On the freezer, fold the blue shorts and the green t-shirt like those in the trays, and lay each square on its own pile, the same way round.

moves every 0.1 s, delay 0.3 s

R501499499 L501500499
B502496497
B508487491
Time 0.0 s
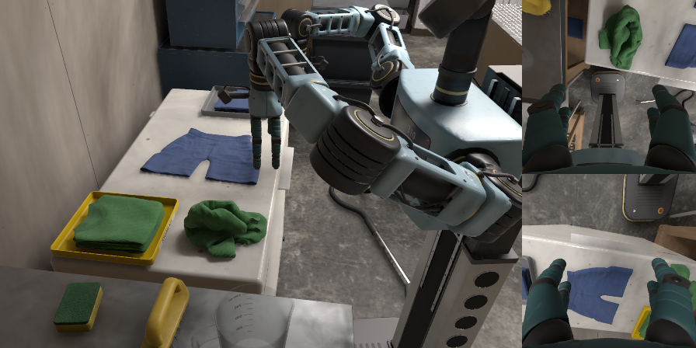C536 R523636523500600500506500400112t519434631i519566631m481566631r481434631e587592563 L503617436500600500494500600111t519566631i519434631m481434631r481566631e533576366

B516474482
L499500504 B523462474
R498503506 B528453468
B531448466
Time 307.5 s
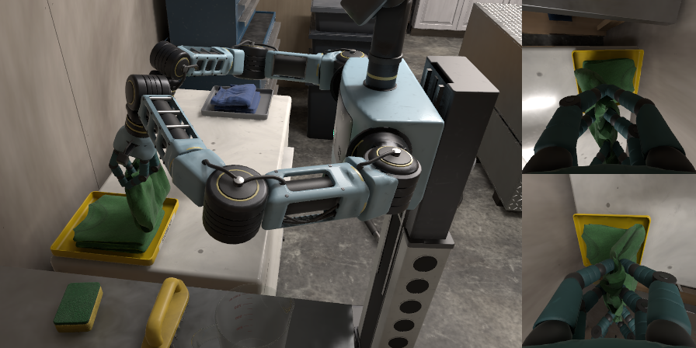C536 R431637461464592485593534488003t519501629i519520630m481511633r481493632e494609530 L429638433466594507407465512000t518502631i519493632m481480629r481497630e493602370

hold
hold
hold
L501499500
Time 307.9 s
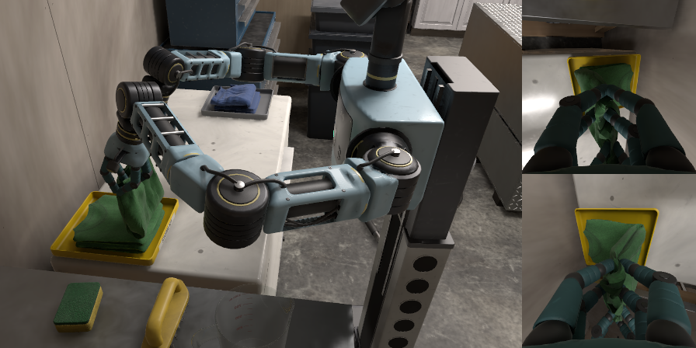C536 R428638458463592485593535488002t519501629i519520630m481511633r481493632e493609526 L426639429465593507407465513000t518502631i519493632m481480629r481497630e493603368

hold
R501499502 L501499501
hold
R502499502
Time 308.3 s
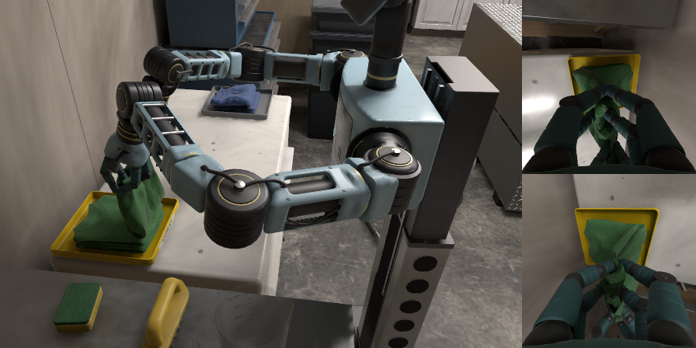C536 R428638458463592485593536488002t519501629i519520630m481511633r481493632e493609525 L426639429465593507407464513000t518502631i519493632m481480629r481497630e493603368

L501499501
hold
hold
hold
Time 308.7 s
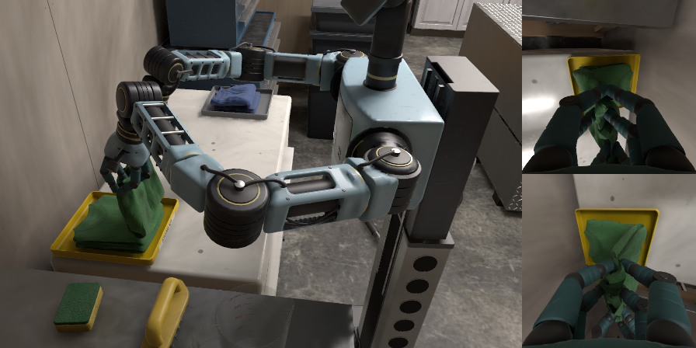C536 R428638459463592485593536488002t519501629i519520630m481511633r481493632e493609526 L426639430465593507407464513000t518502631i519493632m481480629r481497630e493603368

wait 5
R500504501500500501500 L501503500501500501500
R500508501 L500507501
R499513501500501502500 L499512501501500502500
R497515501 L498515501
R496516501501500503500 L496516501500501502500
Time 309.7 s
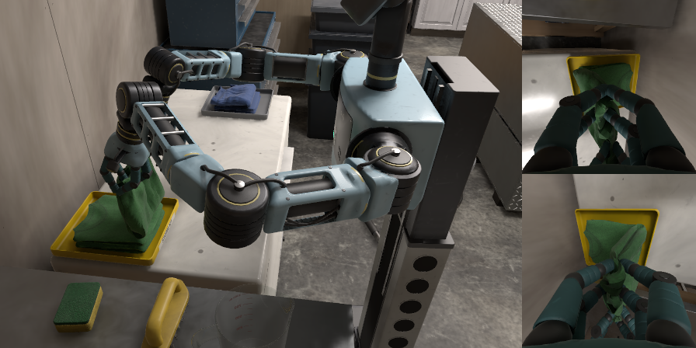C536 R428639459462591485592536488002t519501629i519520630m481511633r481493632e493609526 L425639430465593507408464512000t518502631i519493632m481480629r481497630e493603368

R494517501501500503500 L495517501501501502500
R493516501501500503500 L493516501501501503500
R492515502500501503500 L492515501501500504500
R490515502500500504500 L490515502500500504500
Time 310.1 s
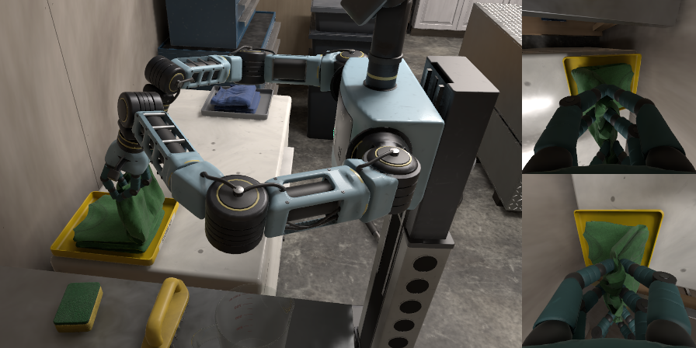C536 R426644459460591486591538487002t519501629i519520630m481511633r481493632e493612527 L424645430463592508408462513000t518502631i519493632m481480629r481497630e493606368

R488514503500500504500 L488514502500500504500
R486513503501500504500 L486513503501500504500
R484511503501501504500 L485511502501500504500
R484510502501501504500 L484510502501500504500
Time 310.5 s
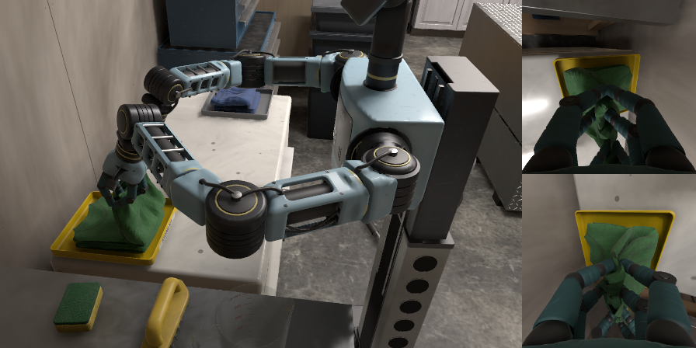C536 R423649459457589486590541487002t519501629i519520630m481511632r481493632e493613526 L421649430460591509410459513000t518502631i519493632m481480629r481497630e493608368

R485508503500500504500 L484508502
R486506503500500503500 L485506502500501503500
R488505502500500503500 L488505502500500503500
R492503502i500463479 L493503502
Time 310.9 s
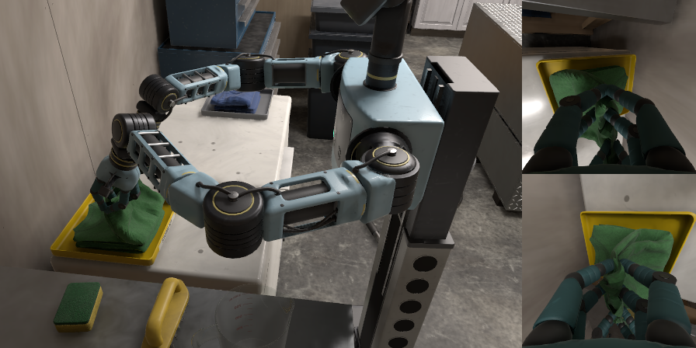C536 R417653460454588487589545487002t519501629i519520630m481511632r481493632e493615525 L415653431456589510411455512000t518502631i519493632m481480629r481497630e493610370

L497501501
hold
Lr500465468
hold
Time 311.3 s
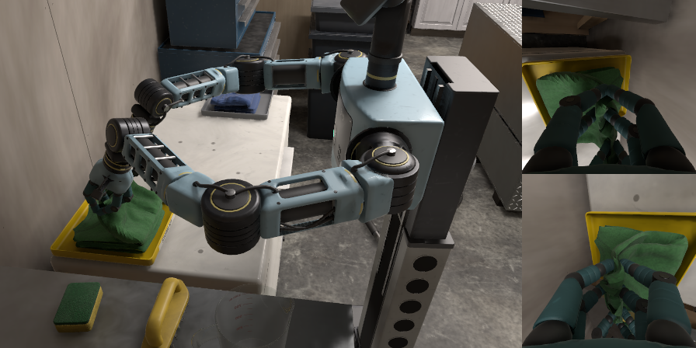C536 R413655460452587487587547487002t519501629i519520630m481511632r481493632e493616523 L411655432454588510413453512000t518502631i519493632m481480629r481497630e492611373

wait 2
R499501500 L498501500
R496503501500500501500 L496504501
R493506501 L493507502500501501500
R491508502500500502500 L491509502
R490510502 L490510502500500502500
R489511503500500502500 L489511502500500502500
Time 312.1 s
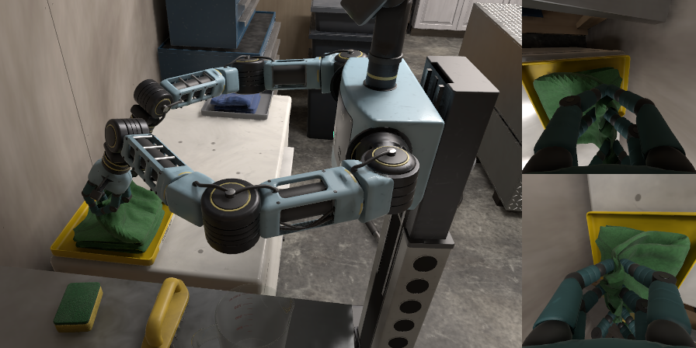C536 R412655460451586487587547487002t519501629i519520630m481511632r481493632e493616522 L410656432454588510413453512000t518502631i519493632m481480629r481497630e491612374

R489512503500500502500 L489512502500500502500
R490513502500500502500 L489513502500500502500
R490514502 L490514502500500502500
R491515502500500502500 L491515502
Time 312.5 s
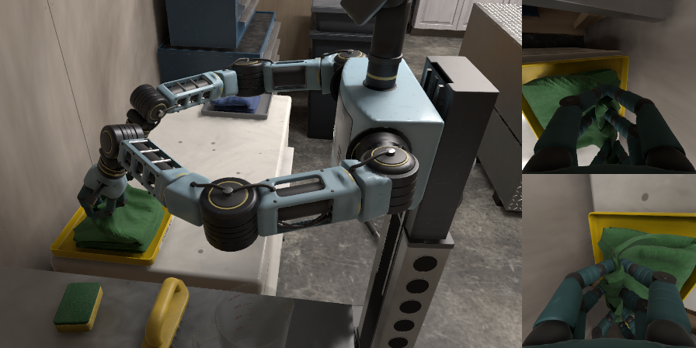C536 R409659461450586487587548487002t519501629i519520630m481511632r481493632e492617520 L406659432453588510413452513000t518502631i519493632m481480629r481497630e491613376

R491515502 L491515502500500502500
R492515502 L492515502
R493514502501501502500 L494514501
R495514501 L495513501
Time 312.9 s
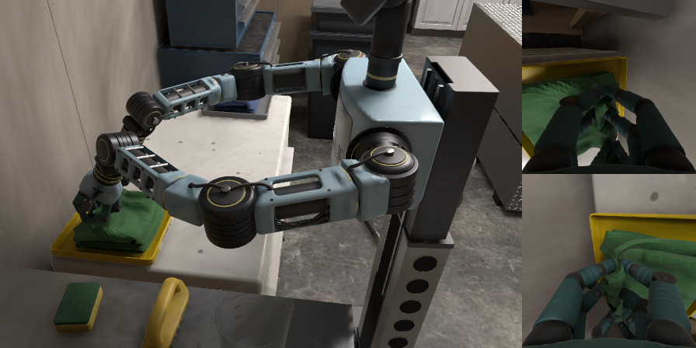C536 R405663462449585487586550488002t519501629i519520630m481511632r481493632e492619518 L402664433451587510414450513000t518502631i519493632m481480629r481497630e490615380

R496512501 L496512501500500501500
R497510501500500501500 L497511501
R499506501 L499507501
L500503501500500501500
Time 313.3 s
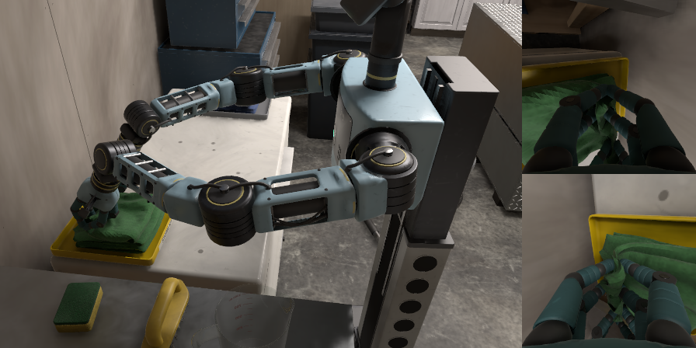C536 R402668462448584488585551488002t519501629i519520630m481511632r481493632e493620515 L399669433451586510415450513000t518502631i519493632m481481629r481497630e490617383

L501500500
hold
hold
hold
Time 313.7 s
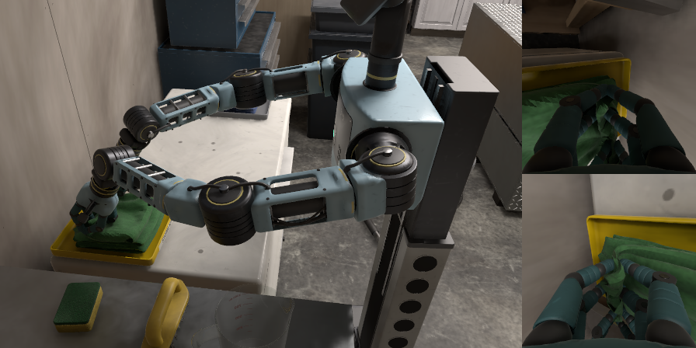C536 R401671462447584488585551488002t519501629i519520630m481511632r481493632e493621513 L398672434450586510415449513000t518502631i519493632m481481629r481497630e489619385

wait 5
R503500500 L503499500
R505500500500500499500 L505499500500500499500
R507499500 L507499499500500498500
R508499499499500498500 L508499499
R508499499499500497500 L509498499500500497500
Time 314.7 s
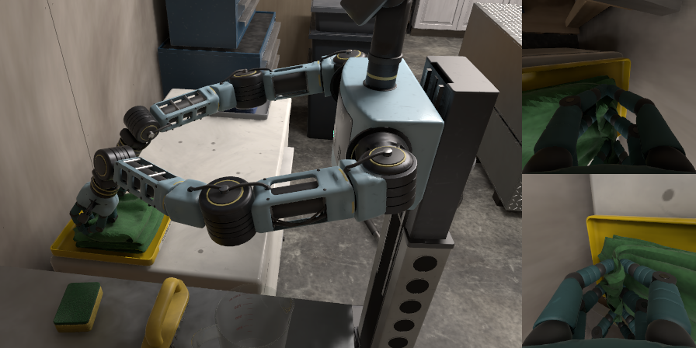C536 R401671462447584488585551488002t519501629i519520630m481511632r481493632e493621513 L398672433450586510415449513000t518502631i519493632m481481629r481497630e490619385

R509499499499500497500 L509498499
R509498500499500497500 L509498499500500497500
R509498500 L509499498500500497500
R508499500500500498500 L508499499
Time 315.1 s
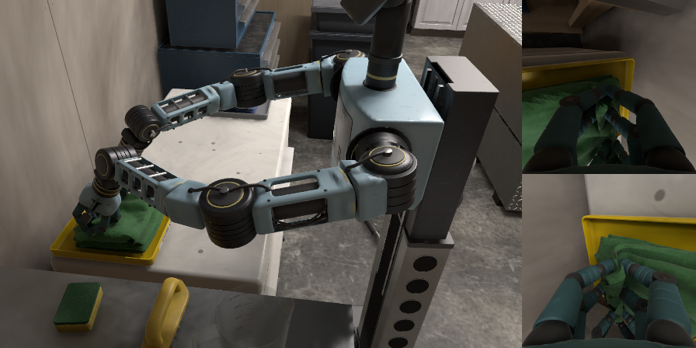C536 R403671462450585487586549487002t519501629i519520630m481511632r481493632e493622514 L401672433452587510414451513000t518502631i519493632m481481629r481497630e490619383

R507499499500500498500 L507499499499500498500
L505499500
R504499500
hold
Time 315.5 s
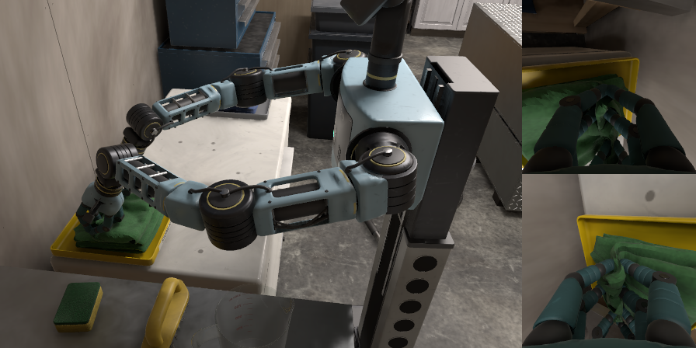C536 R405671462452587487587547487002t519501629i519520630m481511632r481493632e493622516 L403671433454588510412453513000t518502631i519493632m481481629r481497630e490618382

hold
hold
hold
hold
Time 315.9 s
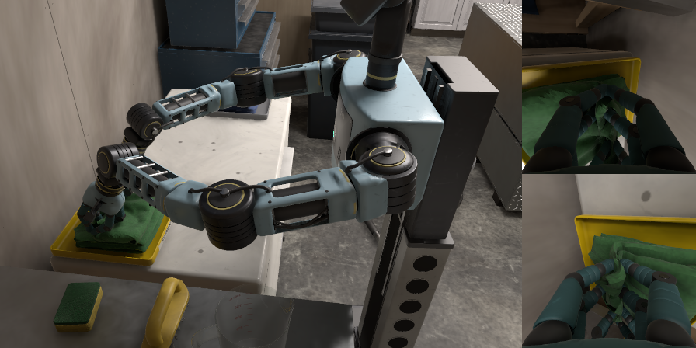C536 R406671462453587487588546487002t519501629i519520630m481511632r481493632e493621516 L404671433455589509412454513000t518502631i519493632m481481629r481497630e490618382

hold
L503499500
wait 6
R501499501t500520485i500465480m500458468r500539468 L501499500t500475482i500539468m500536480r500468471
R500499501t500506494i500476490m500474483r500523483 L500499500t500489492i500523483m500524490r500484486
R499498501t500485501i500495499m500500496r500497496 L499499500t500511499i500497496m500505499r500512499
R498498501500500501500t500475503i500505502m500514499r500482499 L498498501500500501500t500518500i500482499m500495502r500527501
R498498501t500475502i500508502m500517499r500481499 L498498501t500520501m500492502r500528501
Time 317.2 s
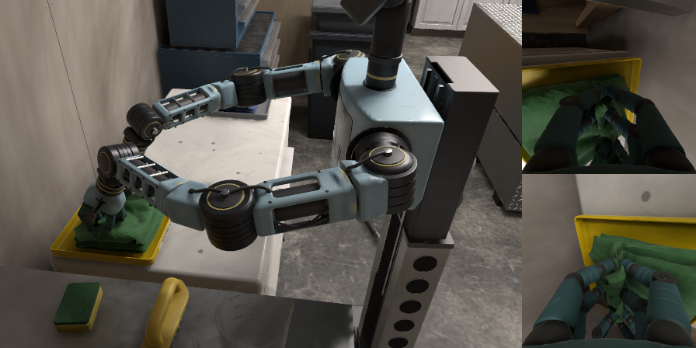C536 R406671462453587487588546487002t519501629i519520630m481511632r481493632e493621516 L404671433455589509412454513000t518502631i519493632m481481629r481497630e490618381

R498498501t500481501i500510502m500517500r500481500 L497498501m500490502r500525500
R498498501500500501500t500494500i500505501m500507500r500492500 L497498500501500501500m500495501r500510501
R497497501500500502500i500501500r500498500 L497498500t500503500r500502500
R497497501t500504500i500494499m500495500r500506500 L497498500500500502500r500497501
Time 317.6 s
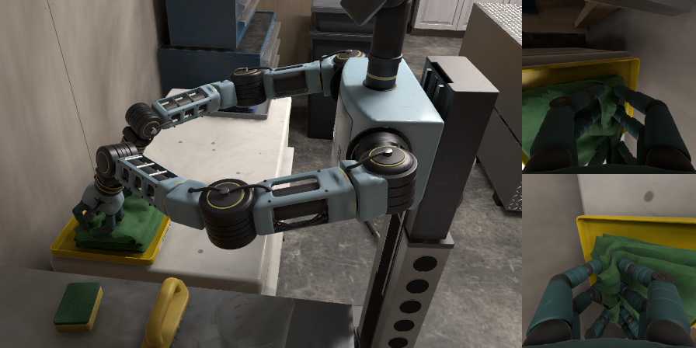C536 R405671462452587487588546487029t519477631i519522631m481522631r481479631e493621515 L403671433455589509412454513024t518520631i519480631m481478631r481521631e490618382

R497497501t500509498i500485496m500486497r500514497 L497498501500500502500
R497497501500500501500t500514496i500478492m500479493r500522493 L497497501
R497497501500500501500t500499501i500504501m500503501r500497501 L497497501
R497498501500500502500t500494502 L497497501500500501500
